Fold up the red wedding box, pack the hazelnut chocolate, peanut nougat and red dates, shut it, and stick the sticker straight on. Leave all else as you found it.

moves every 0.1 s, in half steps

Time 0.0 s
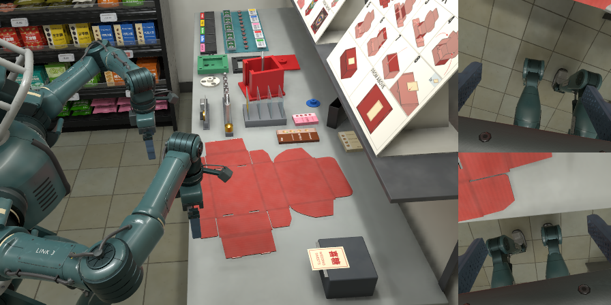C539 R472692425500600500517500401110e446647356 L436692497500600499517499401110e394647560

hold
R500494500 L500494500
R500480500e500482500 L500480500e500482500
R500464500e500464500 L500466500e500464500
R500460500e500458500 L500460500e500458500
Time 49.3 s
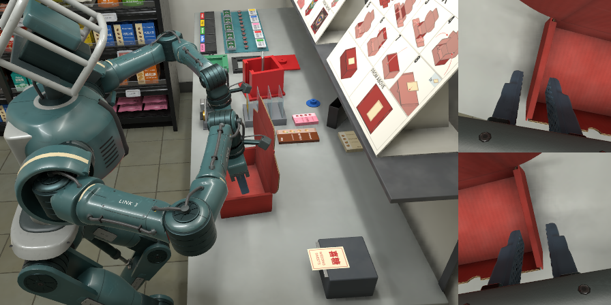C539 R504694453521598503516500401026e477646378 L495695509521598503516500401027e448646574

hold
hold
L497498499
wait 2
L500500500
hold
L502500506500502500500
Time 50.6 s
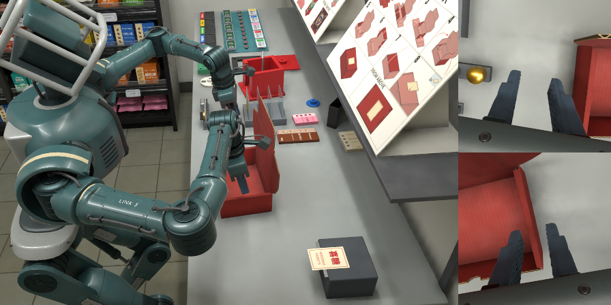C539 R504694453521598503516500401026e477646378 L501691532527596501494503400036e436647585

L553486602504528492540
L575490577504522492540e500500500
L596496551503514491540e532498479
L610502521502508492540e554496459
L615510496502502492500
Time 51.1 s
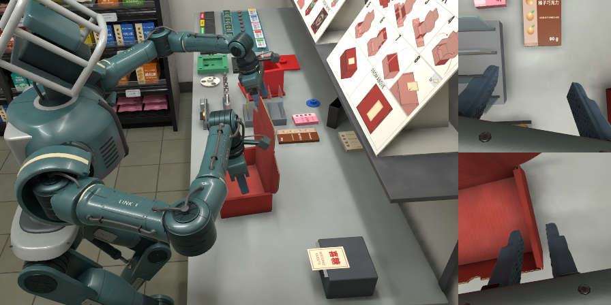C539 R504695453521598503516500401026e477647378 L526690547533594498480505402081e438647583

L615522479502494489500
L608538471501490487500
L590558481498482487500
L569570495493474486500
L544568505491472487500
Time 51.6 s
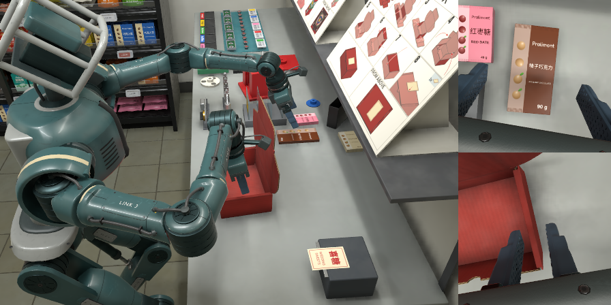C539 R504694453521598503516500401026e477647378 L549701543542591501493505400099e454654566

L522554507492476488500
L509530503494486492500e497512502
Le497500502
hold
hold
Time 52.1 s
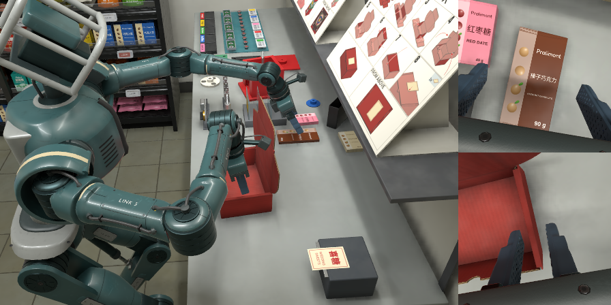C539 R504694453521598503516500401026e477646378 L552708544547588502505500400099e454657566

hold
hold
L503528498500500500493
L506556498
L504560499
L502546499500500500497
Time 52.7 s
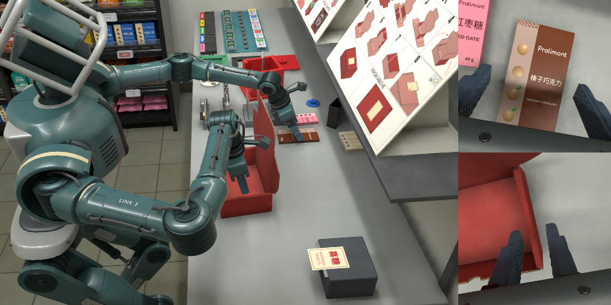C539 R504694453521598503516500401026e477646378 L553717544547588502505500400092e455662564

L500524500
L500508500
hold
L500500500500500500493
hold
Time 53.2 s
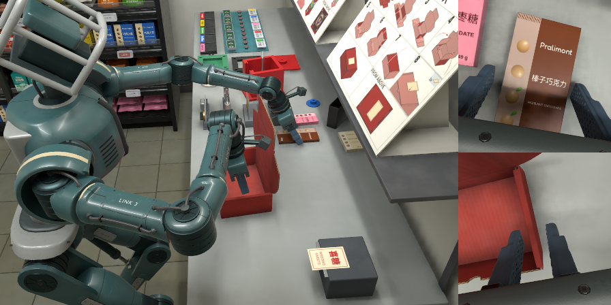C539 R504694453521598503516500401026e477646378 L553721544547588502505500400082e455664563

L500500500500500500493
hold
L500500500500500500493
hold
L500500500500500500493
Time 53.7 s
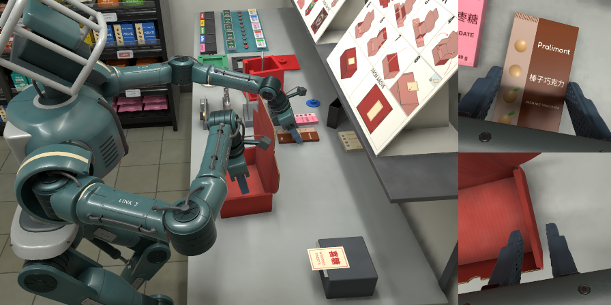C539 R504694453521598503516500401026e477646378 L553721544547588502505500400070e455664563

hold
L500498500
L500488500
L500474500
L500462500
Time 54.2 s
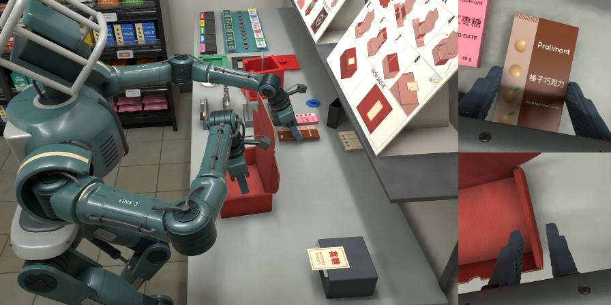C539 R504694453521598503516500401026e477646378 L553718544547588502505500400070e455663564

L500460500
L500474500
hold
hold
hold
R508498458498500508500 L472466497502508506500e487474523
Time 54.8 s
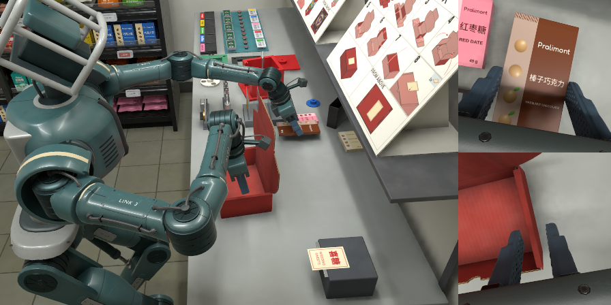C539 R504694453521598503516500401026e477646378 L553713544547588502505500400070e455660564

R518498418497500517500 L442434495504518509500
R522496399496500519500 L420416495506524513500
R522498399496500519500 L410416498506528516500
R520498407498500518500 L403422506506532516500
R517498421498500516500 L396428514506536516500e447464550
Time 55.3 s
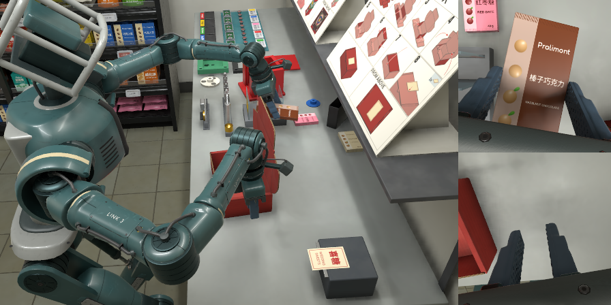C539 R509694428504600501516500401026e469648363 L532692544537593498482505402070e444650579

R509500456497500509500 L390436515507540517500e440468547
R503502486 L388442512506544516500e438478544
L385458500503548512500e432488543
L386470480499552510500
L395490447496554505500
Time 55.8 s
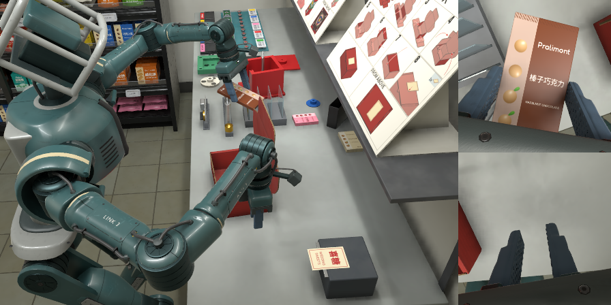C539 R510694422500600500516500401026e468648362 L504680546525596491446506416070e426645591

L413506419492554503500
L443518396490552499500
L470522383489548498500
L496526378488542496500e555508471
L515528377487536494500e566510461
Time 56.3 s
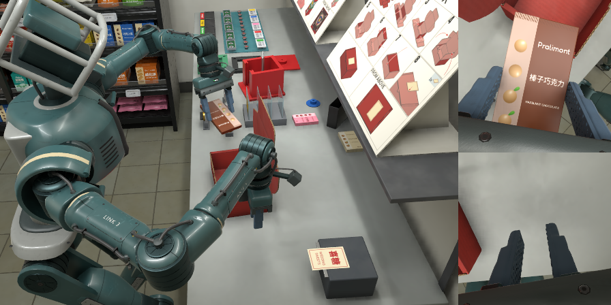C539 R510694422500600500516500401026e468648362 L488684518516595472412501453070e430648589

L526530380487534494500e572516452
L531532381487532494500e573524444
L537538386487528494500e570526439
L541544396487526494500
L537550425489518498500
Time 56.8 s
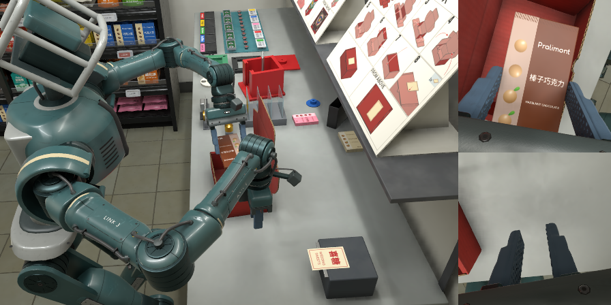C539 R510694422500600500516500401026e468649362 L496693486510590457402501480070e449654573

L527554458493510500500
L516536485
hold
hold
hold
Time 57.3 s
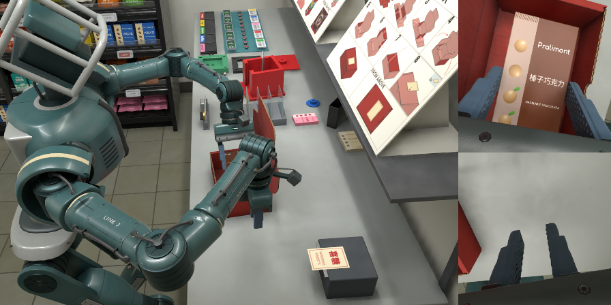C539 R510694422500600500516500401026e468648362 L499701481508588454401500484070e452659568

L500534500
L502568499
L500576500
L500566500
L500550500500500500500e498516497
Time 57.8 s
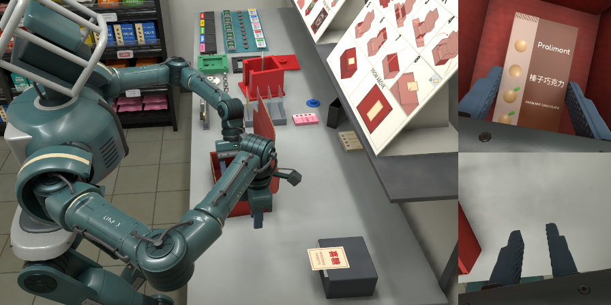C539 R510694422500600500516500401026e468649362 L499717480508588454401500484070e451666568

L500534500
L500516500
hold
hold
L498502501500500500511
hold
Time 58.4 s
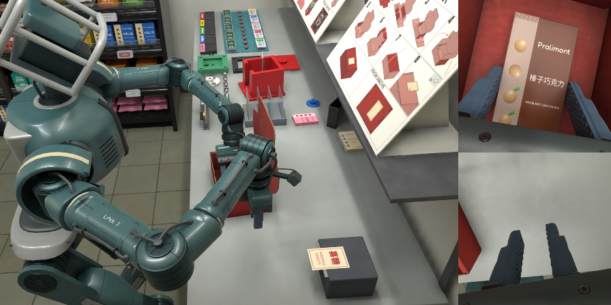C539 R510694422500600500516500401026e468648362 L499720480508588454401500484072e451667568

L500502500
hold
L500492500
L500478500
L500454500
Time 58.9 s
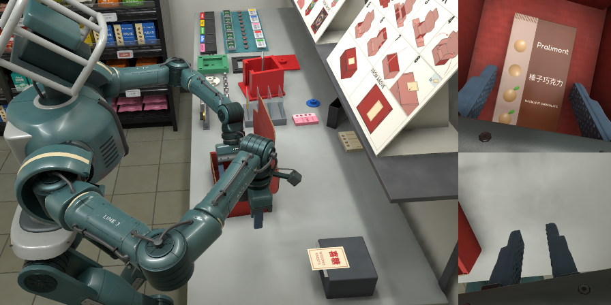C539 R510694422500600500516500401026e468648362 L499718480508588454401500484081e451667568

L500430500
L500416500
L500416500
L487424506504500502500
L464436514514500503500e498448508
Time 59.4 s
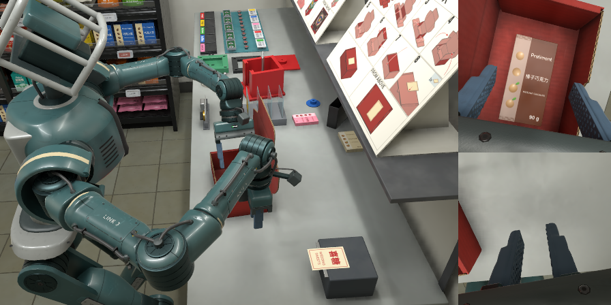C539 R510694422500600500516500401026e468648362 L499699481508588454401500484081e452657569

Re499498498 L444438525522500504500
L433432530525500505500
L429426530528500506500
L427428531528500506500
L429430530528500506500
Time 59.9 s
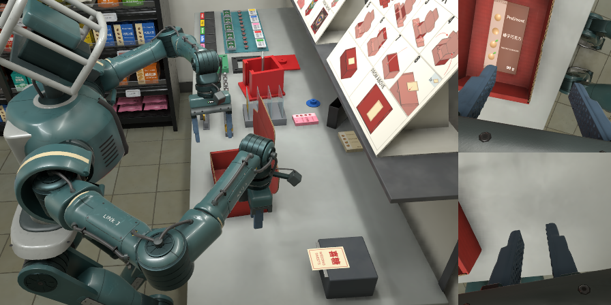C539 R510694422500600500516500401026e468648362 L483681488505597475401501484081e450640571

L435436529525500505500
L454454521518502505500
L479480509
L495496503
L500500500501500502500
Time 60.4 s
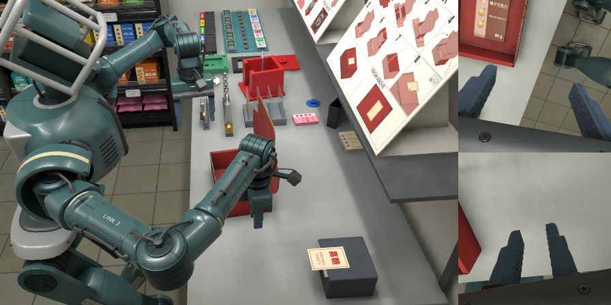C539 R510694422500600500516500401026e468648362 L471669494502599490401500485081e448632570

hold
hold
hold
hold
B500502495
B501506485
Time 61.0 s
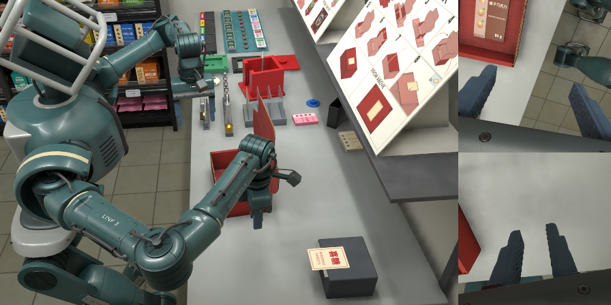C539 R510694422500600500515500401026e467648361 L471669494501600490401500485081e449632570

B502511475
B503515465
B504519456
B505522448
B506526440
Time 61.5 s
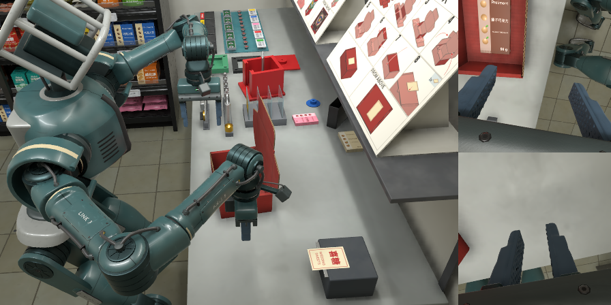C539 R502694412500600500499500400026e452648360 L476669490500600490400500502081e464632568

B506528434
B507530428
B508532425
B508533422
B508533422
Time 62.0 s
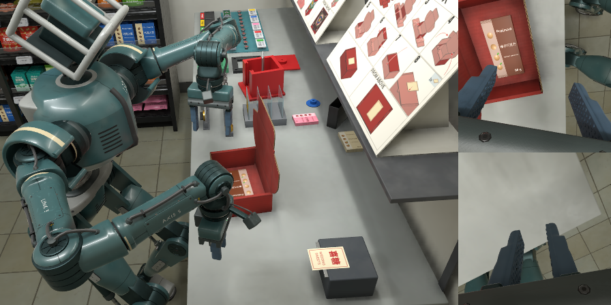C539 R486694399500600500471500404026e424648363 L482669481497600491405500530081e493632560

B508533422
B508533423
B508531426
B507529430
B506526437
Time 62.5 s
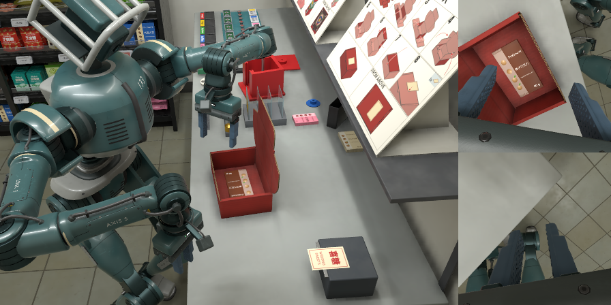C539 R468694392500600500447500415026e396648374 L486669471495600492415500553081e519632543

B505524444
B505521451
B504517460
B503513469
B501509479
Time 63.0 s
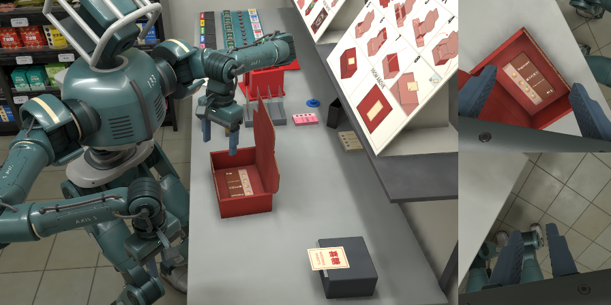C539 R455694389500600500433500426026e381648384 L487669465493600493426500567081e532632530

B500505490
hold
hold
hold
hold
L503496505
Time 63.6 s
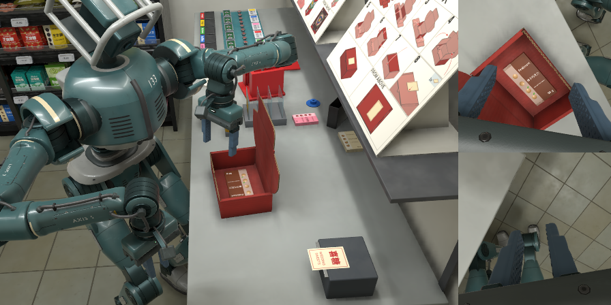C539 R454694389500600500432500427026e380648385 L487669464493600493427500569081e533632528

L517478532492494498500
L529458562483490497500
L541446583478488496500
L548442591478488496500
L556444592478492496500
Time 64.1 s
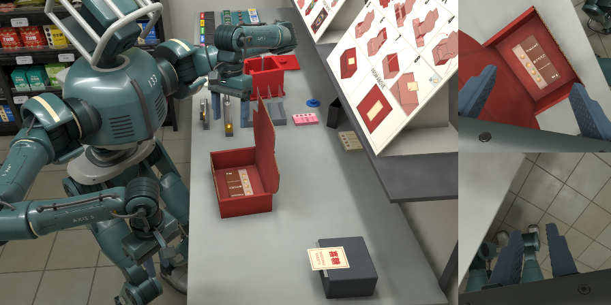C539 R454694389500600500432500427026e380648385 L496658481497597477422512561081e535633553

L563452595478496493503
L572470594484500491500e463532632
L577492588490502492500
L584522579501500494500
L586548565513498494500
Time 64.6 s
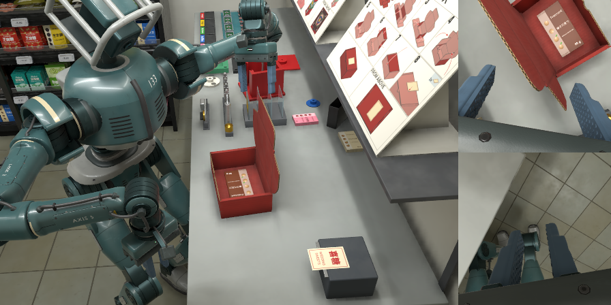C539 R454694389500600500432500427026e380648385 L516653504504594465422525558084e525643586

L589566547522494493500
L590576531523490492500
L587586526527484490500
L581592528531478489500
L574594528535470484500
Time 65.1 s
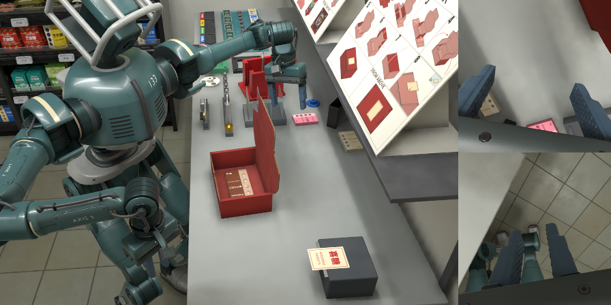C539 R454694389500600500432500427026e380648385 L540674514514598487417519553084e523648591

L572598529537466480500
L573596531538464477500
L574592532539462476500e527514458
L580586531539462479500e531514446
L586580529538464485500e534516432
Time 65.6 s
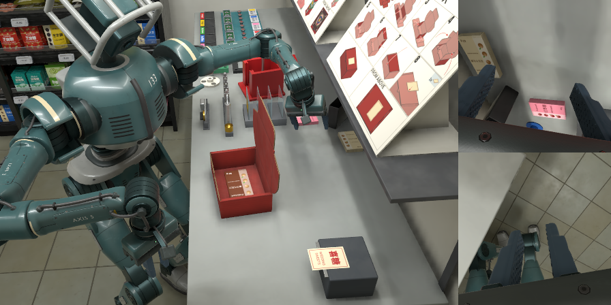C539 R454694389500600500432500427026e380648385 L561699522530591529407521530084e529652581

L594570529539464493500
L596558525534466501500
L586544522521472510500
L574530521508476516500
L567520521499476517500e514498431
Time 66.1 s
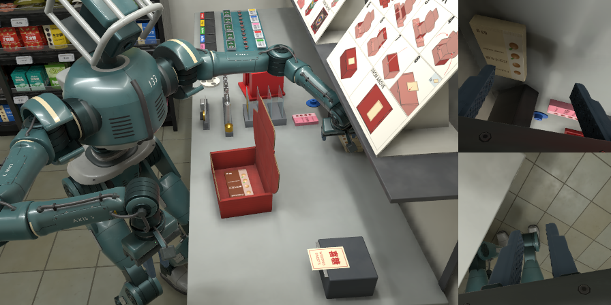C539 R454694389500600500432500427026e380648385 L585713530512581557401511506084e536657560

L559506521484478515500
L548492518474482515500
L527494511481490508500
hold
hold
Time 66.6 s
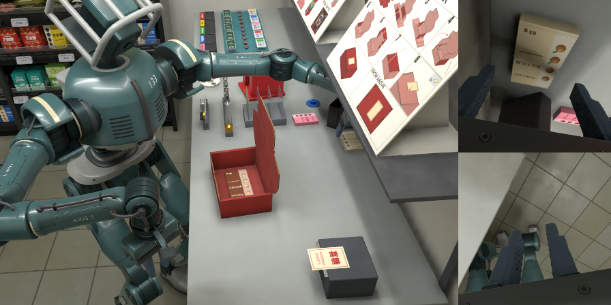C539 R454694389500600500432500427026e380648385 L595713533496588546400500491084e537656552

hold
hold
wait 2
L502502499
hold
hold
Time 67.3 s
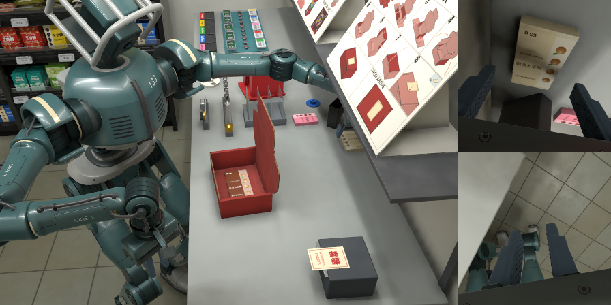C539 R454694389500600500432500427026e380648385 L595713533496588547400500492084e537656552

L500502500500500500493
L502518499
L506534498500502500500
L504538499500502500497
L502530499
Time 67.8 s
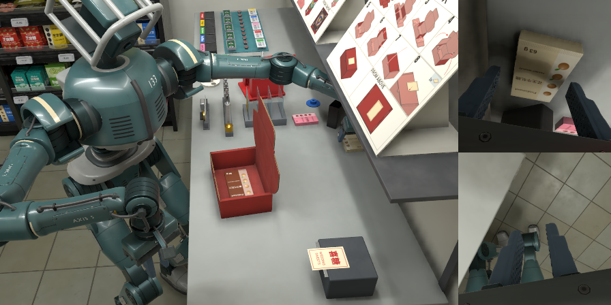C539 R454694389500600500432500427026e380648385 L596719533497588547400500492074e537659550

L500516500
hold
L500500500
L500500500500500500493
hold
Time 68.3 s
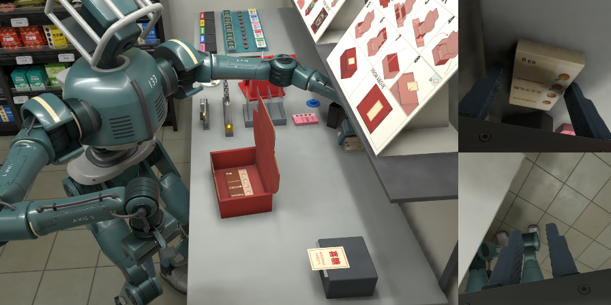C539 R454694389500600500432500427026e380648385 L596721533497588547400500492069e537660550

L500500500500500500493
hold
L500500500500500500493
hold
L500500500500500500493
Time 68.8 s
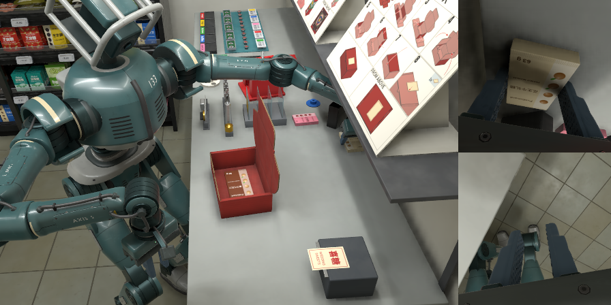C539 R454694389500600500432500427026e380648385 L596721533497588547400500492055e537660550

hold
L500498500
L500488500
L500476500
L500464500
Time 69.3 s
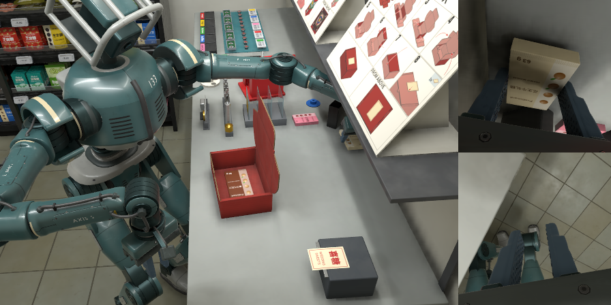C539 R454694389500600500432500427026e380648385 L596718533497588547400500492055e537658550

L500460500
L500474500
hold
L500500500
hold
L497500499
